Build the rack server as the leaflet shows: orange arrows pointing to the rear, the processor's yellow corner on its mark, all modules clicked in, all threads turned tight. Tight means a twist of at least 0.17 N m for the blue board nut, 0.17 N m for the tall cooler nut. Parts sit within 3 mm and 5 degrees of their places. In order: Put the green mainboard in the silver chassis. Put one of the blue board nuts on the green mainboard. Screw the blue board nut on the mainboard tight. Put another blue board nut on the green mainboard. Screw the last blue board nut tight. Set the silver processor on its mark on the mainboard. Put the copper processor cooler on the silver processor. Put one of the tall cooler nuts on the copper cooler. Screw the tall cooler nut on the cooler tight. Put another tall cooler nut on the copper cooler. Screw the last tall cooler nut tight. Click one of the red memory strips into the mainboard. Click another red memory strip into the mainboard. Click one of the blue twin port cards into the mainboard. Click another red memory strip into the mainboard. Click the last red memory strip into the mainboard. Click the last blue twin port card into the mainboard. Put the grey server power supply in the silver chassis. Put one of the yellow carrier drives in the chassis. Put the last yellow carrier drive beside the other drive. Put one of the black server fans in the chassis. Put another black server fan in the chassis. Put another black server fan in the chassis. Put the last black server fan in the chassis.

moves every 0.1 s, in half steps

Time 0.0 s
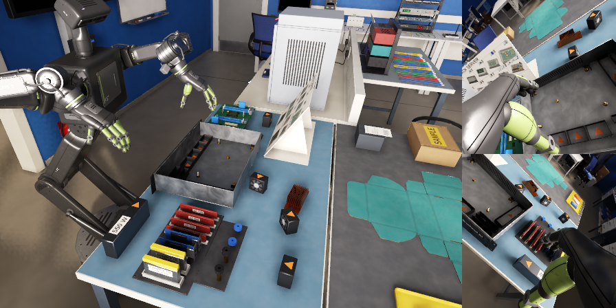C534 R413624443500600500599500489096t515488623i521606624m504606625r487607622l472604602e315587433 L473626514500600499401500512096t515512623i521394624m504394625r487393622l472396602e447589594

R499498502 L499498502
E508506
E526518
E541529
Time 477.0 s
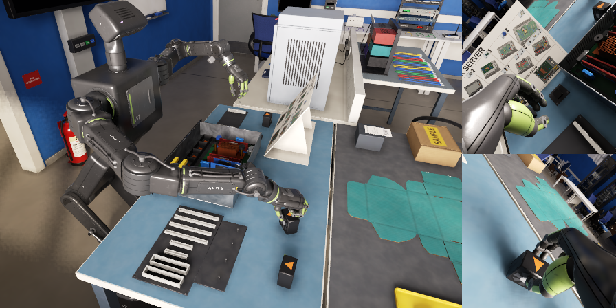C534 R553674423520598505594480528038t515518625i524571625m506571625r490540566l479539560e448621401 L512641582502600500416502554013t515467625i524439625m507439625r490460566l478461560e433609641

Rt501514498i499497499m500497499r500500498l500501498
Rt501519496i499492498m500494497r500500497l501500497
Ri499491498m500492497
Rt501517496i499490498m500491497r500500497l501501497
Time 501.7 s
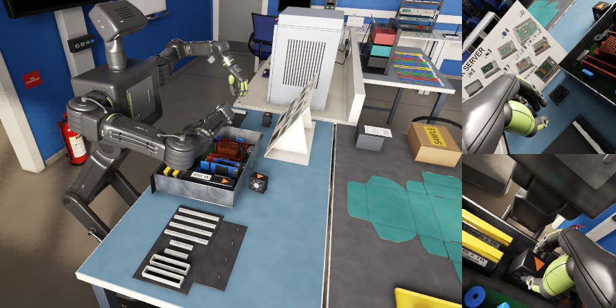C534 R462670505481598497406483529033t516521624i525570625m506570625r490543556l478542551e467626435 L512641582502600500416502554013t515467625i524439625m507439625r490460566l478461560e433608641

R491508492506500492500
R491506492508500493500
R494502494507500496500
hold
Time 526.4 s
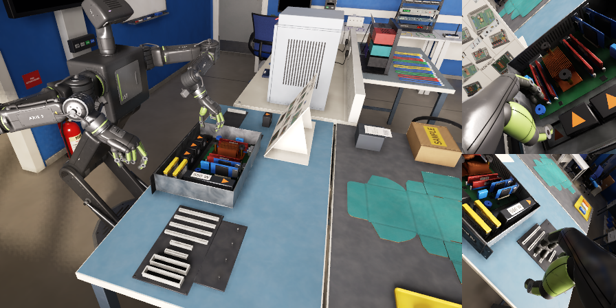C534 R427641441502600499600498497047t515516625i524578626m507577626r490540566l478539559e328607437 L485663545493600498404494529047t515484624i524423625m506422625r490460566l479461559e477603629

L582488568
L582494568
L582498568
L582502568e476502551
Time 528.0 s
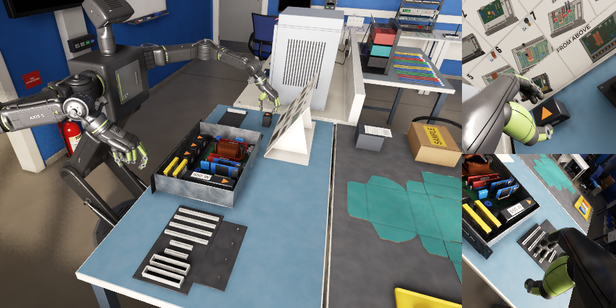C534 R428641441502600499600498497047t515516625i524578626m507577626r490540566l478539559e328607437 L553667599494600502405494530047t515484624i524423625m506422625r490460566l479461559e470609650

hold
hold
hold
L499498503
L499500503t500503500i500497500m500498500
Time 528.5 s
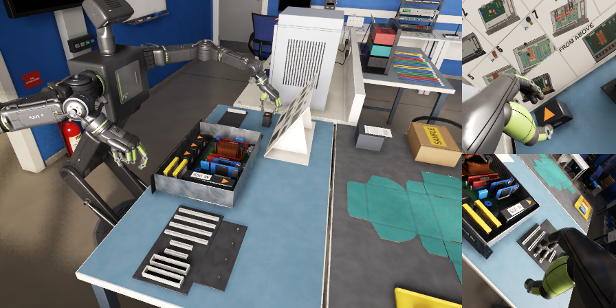C534 R427641441502600499600498497047t515516625i524578626m507577626r490540566l478539559e328607437 L553668600495600502405494530047t515484624i524423625m506422625r490460566l479461559e470609649

L499504503
L498508501
L498514501
L498520501
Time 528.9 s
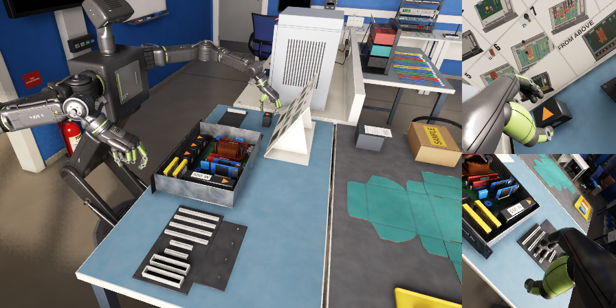C534 R427641441502600499600498497047t515516625i524578626m507577626r490540566l478539559e328607437 L553670600495600502405494530051t515486624i524420625m506420625r490460566l479461559e470610649

L498522501500502500500
L498518501
L499510503
L499504503
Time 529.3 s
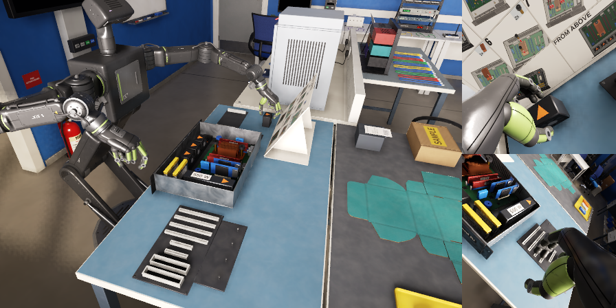C534 R428641441502600499600498497047t515516625i524578626m507577626r490540566l478539559e328607437 L553674600494600502405494531052t515487624i524420625m506420625r490460566l479461559e470612649

hold
hold
hold
Lt500494500i500505500m500504500
hold
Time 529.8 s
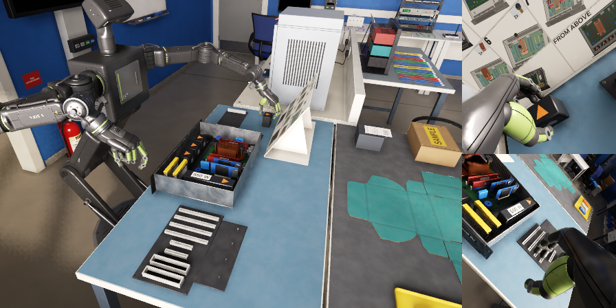C534 R427641441502600499600498497047t515516625i524578626m507577626r490540566l478539559e328607437 L553674600495600502405494531047t515484624i524422625m506422625r490460566l479461559e470612649

Li500505500m500504500
Lt500496500i500505500m500504500
Lt500497500i500505500m500504500
Lt500497500i500505500m500504500
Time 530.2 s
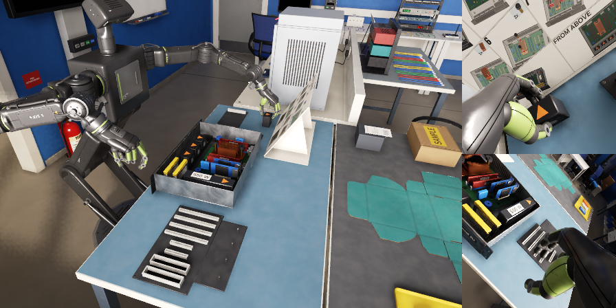C534 R427641441502600499600498497047t515516625i524578626m507577626r490540566l478539559e328607437 L553674600495600502405494531037t515479624i524428625m506427625r490460566l479461559e470612649

Lt500497500i500502500m500504500
Lt500501500i500499500m500504500
Lt500498500i500502500m500501500
Lt500491498i499505499m500503499r500500498l500500499
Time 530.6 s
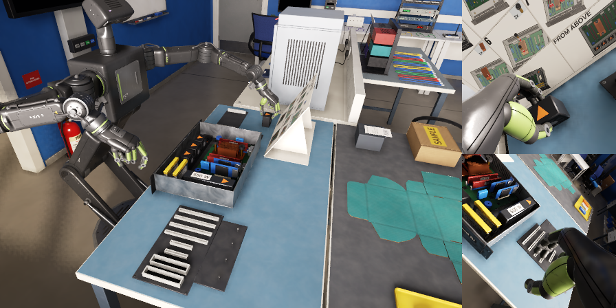C534 R427641441502600499600498497047t515516625i524578626m507577626r490540566l478539559e328607437 L553674600495600502405494531036t515480624i524429626m506429625r490460566l479461559e470612649

Lt501483496i499509498m500505498r500500497l500500497
L498498501t501482496m500507498
Lt501483496i499509498m500508497r500500497
Lr500500497l501499498
Lm500508498l501499498
Lr500500497l501499498
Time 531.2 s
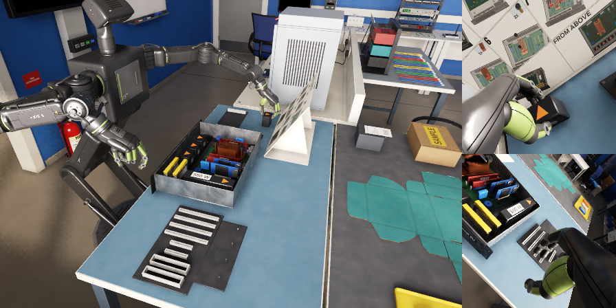C534 R427641441502600499600498497047t515516625i524578626m507577626r490540566l478539559e328607437 L553674600495600502405494531033t515478624i524430625m507429625r490460561l479460555e470612649

Li499509498l500500498
Lr500499497l500500498
L498496501
L498490501r500499498l500499498
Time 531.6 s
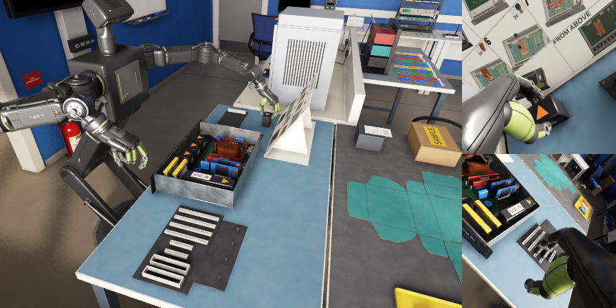C534 R427641441502600499600498497047t515516625i524578626m507577626r490540566l478539559e328607437 L553674600494600502405494531033t515478624i524430625m507429625r490459558l479460553e470612649

L499476503
L499456503
L496442499r499499499l500499499e497470503
L492436496
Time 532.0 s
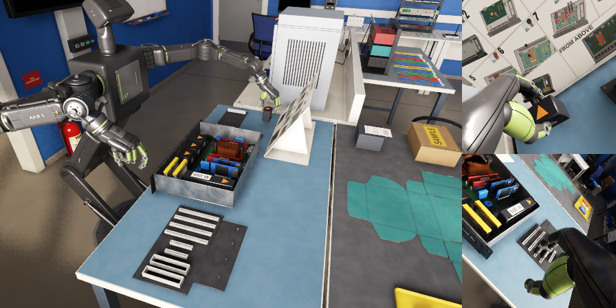C534 R428641441502600499600498497047t515516625i524578626m507577626r490540566l478539559e328607437 L553665600495600502405494531033t515478624i524430625m507429625r490459557l478459551e470608649

L480444490
L462460479499500503500t502483496m499508497r500498499
L443472466
L427476456499500504500
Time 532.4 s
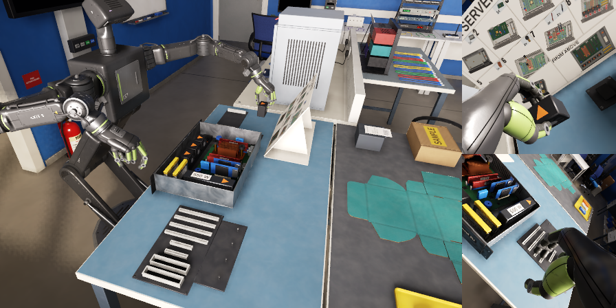C534 R428641441502600499600498497047t515516625i524578626m507577626r490540566l478539559e328607437 L544657594494600501405494531033t515478624i524430625m506430625r490457556l478458551e468604653

L417478449499500504500
L412478446497498505500
L411478444497500505500e494482506
L411478444499500504500e497476499
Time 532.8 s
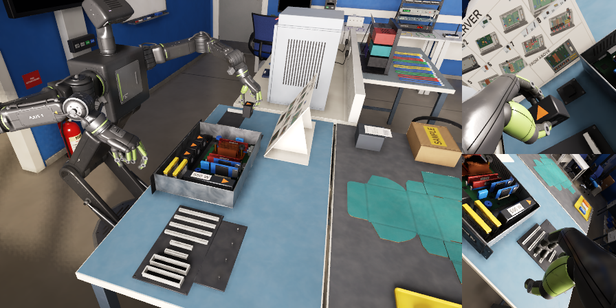C534 R427641441502600499600498497047t515516625i524578626m507577626r490540566l478539559e328607437 L525652581491600500405491531033t516478624i524430625m506430625r490457556l478458551e466601655

L412478446500500506500
L409478445498500507500
L411478444497500505500
L412482446499500504500
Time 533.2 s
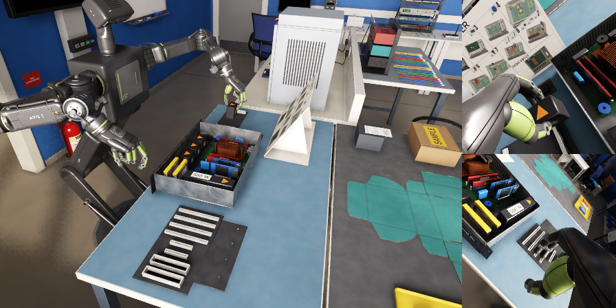C534 R427641441502600499600498497047t515516625i524578626m507577626r490540566l478539559e328607437 L505648569488599499406488531033t516478624i524430625m506430625r490457556l478458551e467597653

L410486447499500504500
L410490447497500505500e517482461
L414496447497500505500e518480457
L422504451499500504500e520486452
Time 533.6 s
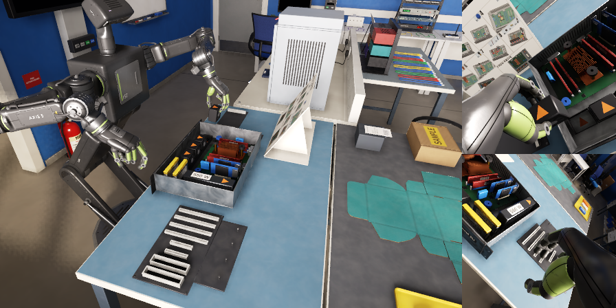C534 R427641441502600499600498497047t515516625i524578626m507577626r490540566l478539559e328607437 L486647557485599498406486531033t516478624i524430625m506430625r490457556l478458551e470594645

L438512463499500504500e518494457
L459516475e512498473
L476528489499500503500
L489540497
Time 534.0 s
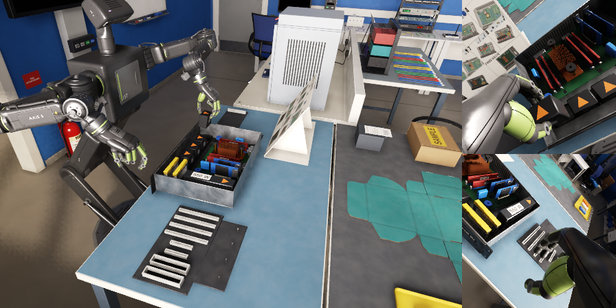C534 R427641441502600499600498497047t515516625i524578626m507577626r490540566l478539559e328607437 L478653552483598497406484531033t516478624i524430625m506430625r490457556l478458551e473594637

L497548503
L499554504
L501548502
L500534500
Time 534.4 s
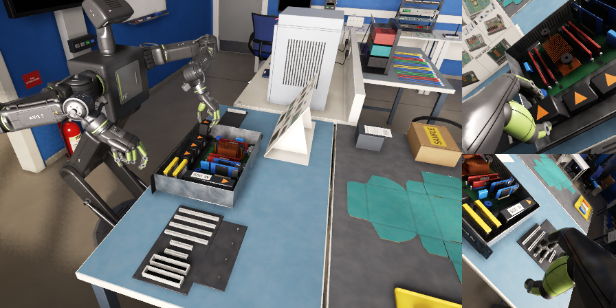C534 R427641441502600499600498497047t515516625i524578626m507577626r490540566l478539559e328607437 L478664552482598497406484531033t516478624i524430625m506430625r490457556l478458551e475600637

L499516503
hold
Lt500483496
L499498503
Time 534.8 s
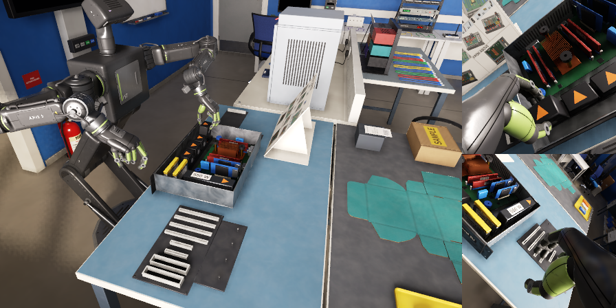C534 R427641441502600499600498497047t515516625i524578626m507577626r490540566l478539559e328607437 L478665552483598497406484531033t515478624i524430625m506430625r490457556l478458551e475602636

hold
L499500503
L499504503496500501500
L501508504
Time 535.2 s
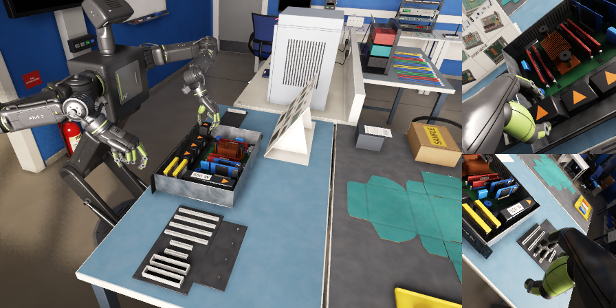C534 R427641441502600499600498497047t515516625i524578626m507577626r490540566l478539559e328607437 L478666552482598496406484531033t515478624i524430625m506430625r490457556l478458551e475602637

L501510504496498501500
L501510504
hold
L501500504
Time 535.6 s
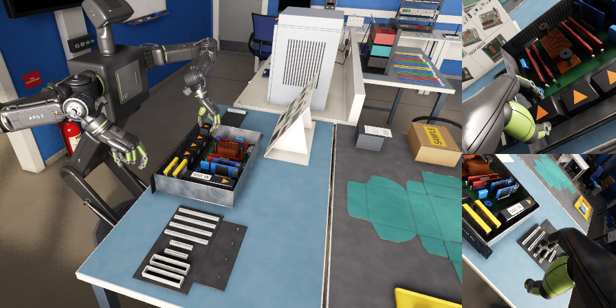C534 R427641441502600499600498497047t515516625i524578626m507577626r490540566l478539559e328607437 L478668552481598495406484530033t515478624i524430625m506430625r490457556l478458551e475604638

L506498506
L507498508
L504500507499500498500
L500500506498500494500
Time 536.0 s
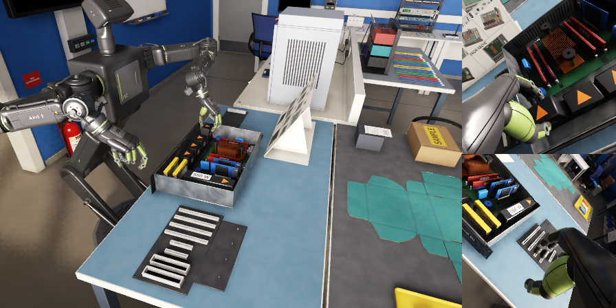C534 R427641441502600499600498497047t515516625i524578626m507577626r490540566l478539559e328607437 L480669553483598495406485530033t515478624i524430625m506430625r490457556l478458551e475604639

L497502505498500492500
L495502504499500490500e501498497
L493504504499500490500t502483496
L492504501501500491500
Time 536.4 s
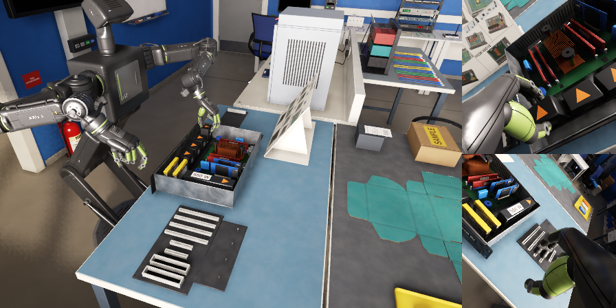C534 R427641441502600499600498497047t515516625i524578626m507577626r490540566l478539559e328607437 L479670553489599493405492530033t515478624i524430625m506430625r490457556l478458551e475604639

L493506498506500492500
L492506496508500493500
L493506498507500496500
L496504499
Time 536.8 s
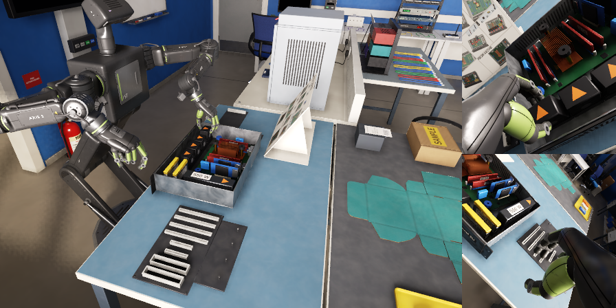C534 R427641441502600499600498497047t515516625i524578626m507577626r490540566l478539559e328607437 L478671552493600498405494530033t515478624i524430625m506430625r490457556l478458551e476605634

L498500501502500499500
hold
hold
hold
L499500503t503469490i498516495m500515494r500501501l500500501
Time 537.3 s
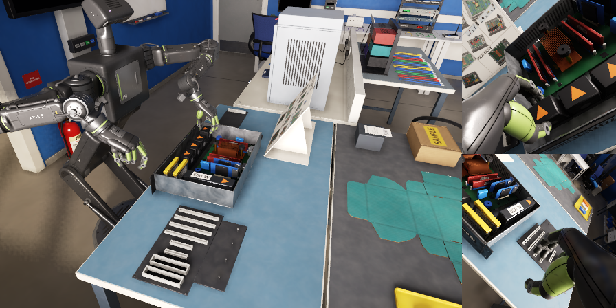C534 R427641441502600499600498497047t515516625i524578626m507577626r490540566l478539559e328607437 L478671552494600499405494530033t515478624i524430625m506430625r490457556l478458551e477605633

L499506503t506452477i497526491m499523489
L499512503t507446470i497530488m499527486
L498514501t507446469m499528486l501500500
L498514501i495530488r500499499
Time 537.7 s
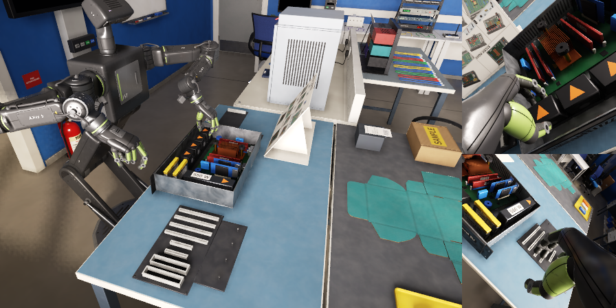C534 R427641441502600499600498497047t515516625i524578626m507577626r490540566l478539559e328607437 L478673552494600499405495530031t516478624i531432625m506431624r490458557l478458552e477606632

L497518503i490528489m499526488
L497524503t507445468l500500499
L497528503
L498530507
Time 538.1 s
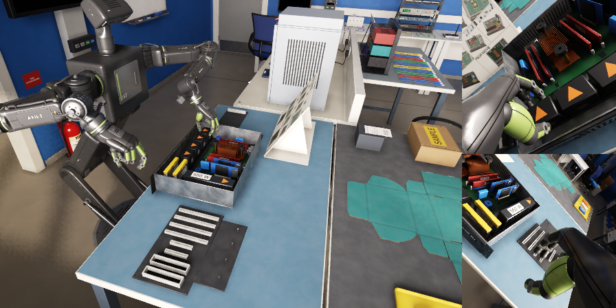C534 R427641441502600499600498497047t515516625i524578626m507577626r490540566l478539559e328607437 L477674551495600498405496530031t514478624i526432625m498432623r490457556l478458551e477607632

L499534509
L499534509
L499534509
Le502508493
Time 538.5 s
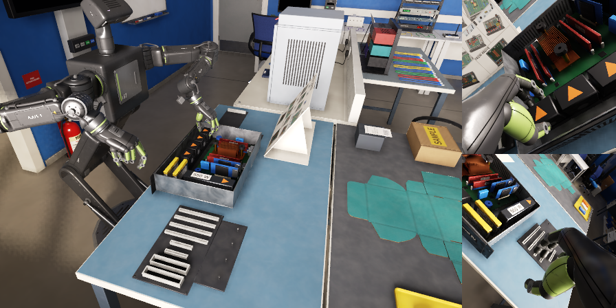C534 R427641441502600499600498497047t515516625i524578626m507577626r490540566l478539559e328607437 L477674551495600498405496531031t514478624i526432625m499432623r490457556l478458551e477607632

hold
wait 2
L499530509
L499524509
L499516509
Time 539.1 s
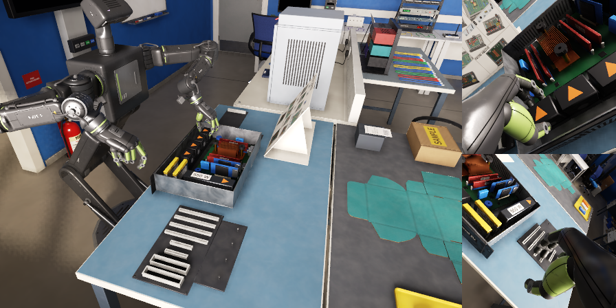C534 R427641441502600499600498497047t515516625i524578626m507577626r490540566l478539559e328607437 L477674551495600498405496531031t514478624i526432625m499432623r490457556l478458551e477606632

L499508509
L498502507
L498496507
L498494507
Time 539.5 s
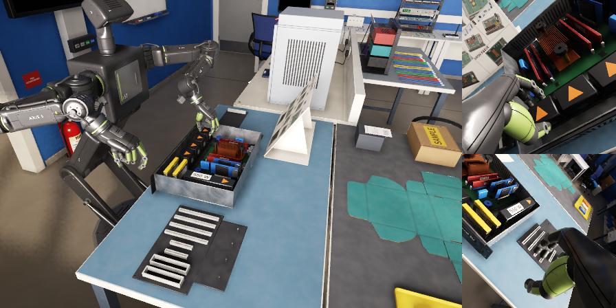C534 R427641441502600499600498497047t515516625i524578626m507577626r490540566l478539559e328607437 L477674551494600499405494531031t514478624i526432625m499432624r490457556l478458551e477606632

L498492507
L498490507
L498490507
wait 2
Lt503468490i496516496m504514495
L498492507t500501500i500501500m500501500
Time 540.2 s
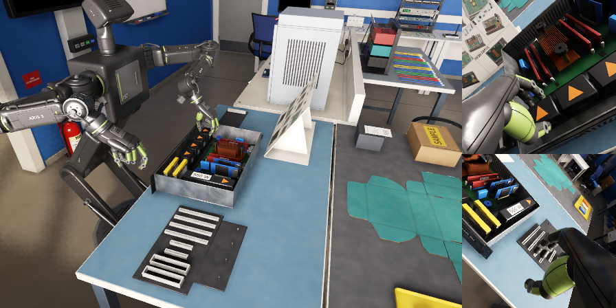C534 R427641441502600499600498497047t515516625i524578626m507577626r490540566l478539559e328607437 L477673551494600499405494531032t515478624i526431625m500431624r490457556l478458551e477606632

Lt500502500i500498500m499498500
Lt500504499i501497499m498497499
Lt500510499i500492499m500491500r500501502l500501501
Lt500508500i498491500m504489500r500503504l501503503
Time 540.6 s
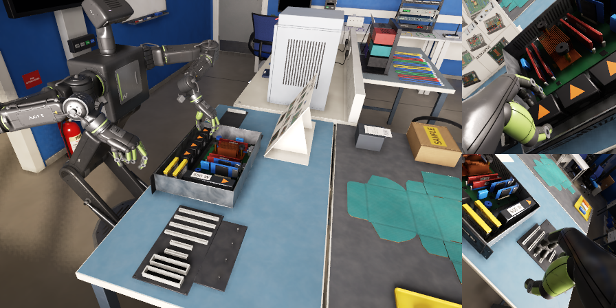C534 R427641441502600499600498497047t515516625i524578626m507577626r490540566l478539559e328607437 L477673552494600499405494530045t515485623i527424625m499424624r490458557l478459551e477605633

Lt500503501i497494500m506491501r500501505l500501504
Lt500499501i498500501m505499501r500501503l500501503
Lt501498501m504504501r500500502l501500506
L499500503r500500502
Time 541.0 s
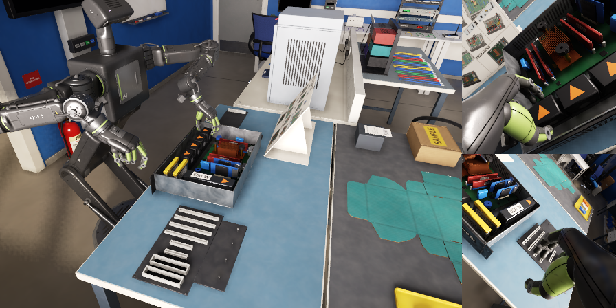C534 R427641441502600499600498497047t515516625i524578626m507577626r490540566l478539559e328607437 L477673552494600499405494530048t515485624i524422626m505421626r490459561l479461557e477605632

L499498503t500499500r500500502
L499490503r500500502
L500476506r500500502
L500462513r500500502
